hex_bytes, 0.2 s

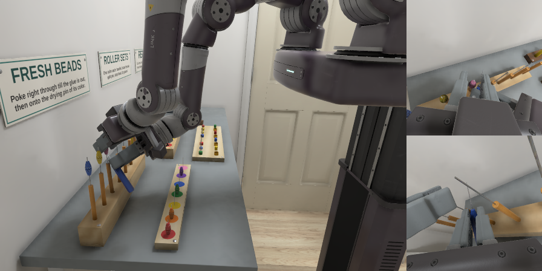R -210 294 593, -77 45 -45, -15 56 82, 13. L -226 239 578, -65 63 42, 52 -3 85, 25. Base. Camera 421, 1 34 94, 100 -3 0

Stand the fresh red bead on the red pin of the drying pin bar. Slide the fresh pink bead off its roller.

800800800800800800FFF7FF7FA80A800800800FF3800800800
